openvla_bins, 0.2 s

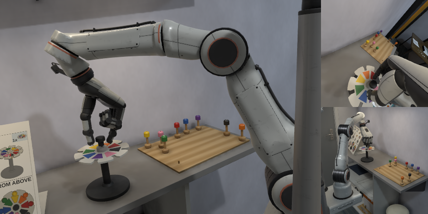R -187 97 830, -8 99 10, 76 0 65, 24, tips 21 35 177, 22 98 179, 9 62 96, -14 58 88, -31 56 80. Base. Camera 469, -10 -96 -26

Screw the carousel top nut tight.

127 127 129 121 54 107 44 128 128 128 128 128 128 128 129 129 128 127 130 128 127 130 128 128 128
